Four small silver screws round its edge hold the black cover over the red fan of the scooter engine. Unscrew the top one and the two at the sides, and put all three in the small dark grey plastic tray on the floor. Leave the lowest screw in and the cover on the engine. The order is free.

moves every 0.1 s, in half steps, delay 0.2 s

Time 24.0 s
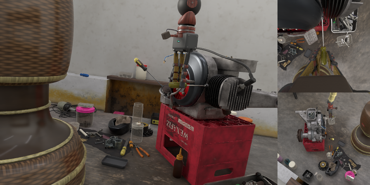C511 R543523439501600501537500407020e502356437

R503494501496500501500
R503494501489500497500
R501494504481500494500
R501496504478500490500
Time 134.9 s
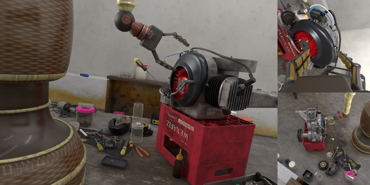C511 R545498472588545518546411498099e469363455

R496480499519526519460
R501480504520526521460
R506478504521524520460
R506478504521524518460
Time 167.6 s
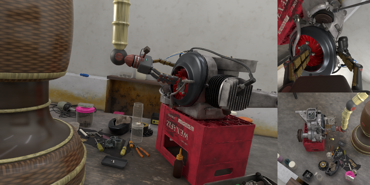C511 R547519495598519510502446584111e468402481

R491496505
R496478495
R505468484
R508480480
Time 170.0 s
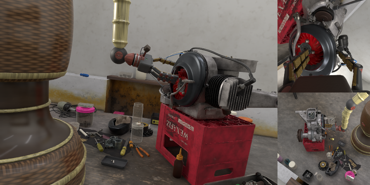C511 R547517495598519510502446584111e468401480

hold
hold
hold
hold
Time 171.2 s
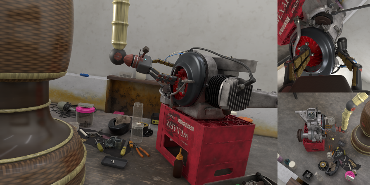C511 R546517495598520509503446584110e468399481

R503510497
R499514503
R497514503
hold
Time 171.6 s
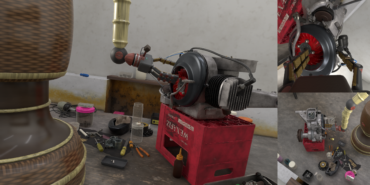C511 R547517495598519510502446584111e469400480

hold
hold
R496512501
R494518506
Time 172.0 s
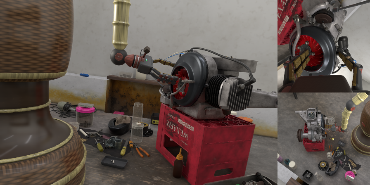C511 R547518495598519510502446584111e468401480

R490512509
R488502508
R496484495
R505468484
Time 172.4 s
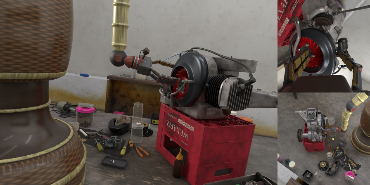C511 R546520497598519510502446584110e467402482

R508478480
R506496487
R503510497
R499514504
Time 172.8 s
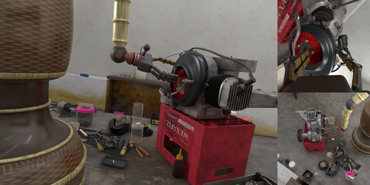C511 R547516494598519510502446584111e469399480

R499514504
hold
hold
hold
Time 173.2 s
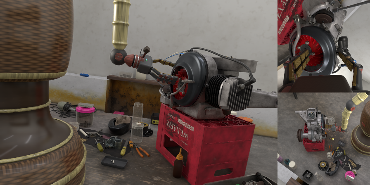C511 R547518495598519510502446584111e469401480

hold
R498512501
R496518506
R490510508
R489496506
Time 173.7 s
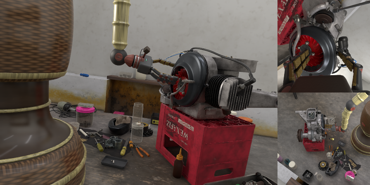C511 R547519496598518510501446584111e468403481

R496478495
R505470484
R508482480
R508498487
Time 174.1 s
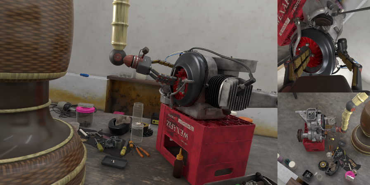C511 R546518495598520509503446584110e468399481

R503508497
R501514504
R499514504
hold
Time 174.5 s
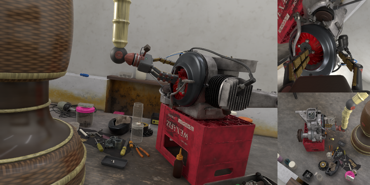C511 R547517494598519510502446584111e469400480

hold
hold
R496510499
R494516506
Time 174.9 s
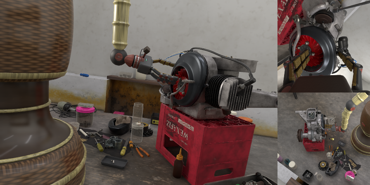C511 R547518495598519510502446584111e469401481

R490512508
R489498506
R496478495
R505468484
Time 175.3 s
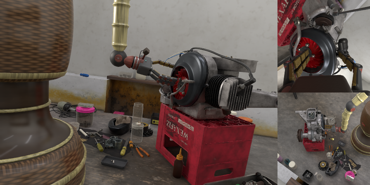C511 R546520496598519509502446584110e468402482

R508480480
R508498487
R504508499
R501514504
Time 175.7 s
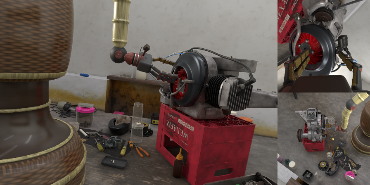C511 R546516494598520510503446584110e469398480

R499514503
hold
R499504496
hold
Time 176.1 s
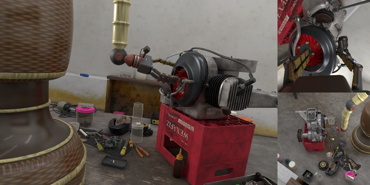C511 R547518495598518510501446584111e469401481

R499504496
R496512501
R494518506
R490510508e488514508
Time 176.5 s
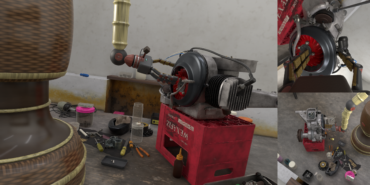C511 R547518495598519510502446584111e469402481

R491496505
R499474496
R505470484
R508482480
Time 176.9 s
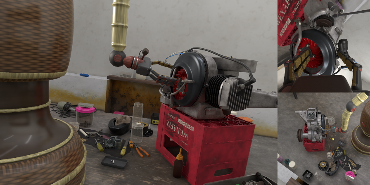C511 R546519497598519510502446584110e467401482

R508498487
R503510497
R498512507
hold
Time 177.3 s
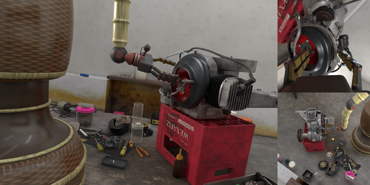C511 R547517493598520509503446584110e469400479

R497500503
R498496501
hold
hold
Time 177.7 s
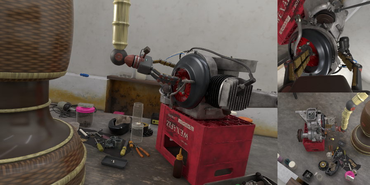C511 R547519494598520509503446584110e468401480

hold
hold
hold
hold
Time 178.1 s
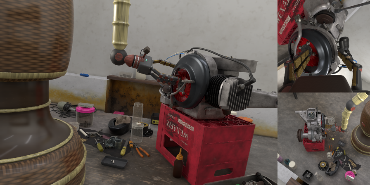C511 R547519494598520509503446584110e468401480

hold
hold
hold
hold
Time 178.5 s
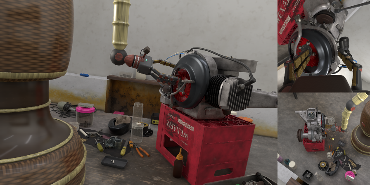C511 R547519494598520509503446584110e468401480

hold
hold
hold
hold
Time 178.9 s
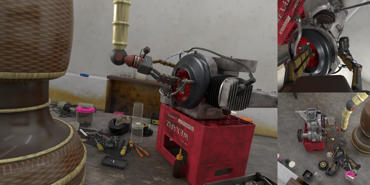C511 R547519494598520509503446584110e468401480

hold
R492496496
R484496490
R468498481
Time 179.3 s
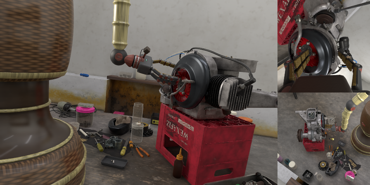C511 R547519494598520509503446584110e468401480

R453498473
R436500466
R429498464503502501500
R435496469508504506500
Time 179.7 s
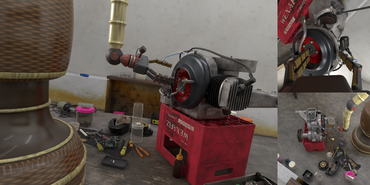C511 R539519490598520509503446584110e466400480

R446492478514506510500
R461488490518510517500
R470486499524512522500
R476482504527512525500
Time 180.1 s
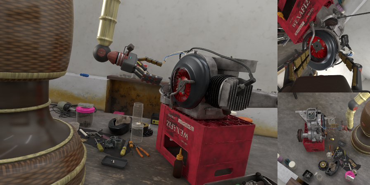C511 R526518484596525508509441580110e461395481

R476484504525512525500
R476482504525512525500
R476484504527514525500
R476482504527514525500
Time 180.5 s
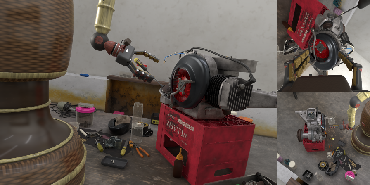C511 R520515485591541505527430566110e459380482

R476482504525512525500
R476482504525512525500
R478484503525512525500
R478484505525512524500e486450471
